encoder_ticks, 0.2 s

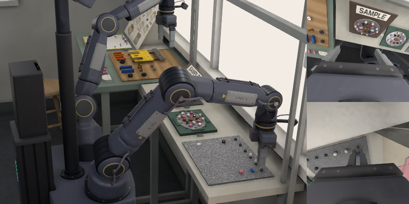R joints 8 30 -1 71 -20 77 12, 538 -355 43, 0 0 -100, -30 -95 1, 10. L joints -2 24 -3 42 -21 112 -9, 491 350 259, 0 0 -100, 0 -100 0, 110. Torso joints 378. Base. Camera -297 -1476 857, 34 85 -41, 93 -37 1
2143,2386,2034,2852,1821,2919,2188,10,2030,2318,2016,2524,1815,3326,1942,110,378,0,0,2048

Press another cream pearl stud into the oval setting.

2104,2362,2041,2879,1816,2932,2218,0,2030,2318,2016,2524,1815,3326,1942,110,378,0,0,2048
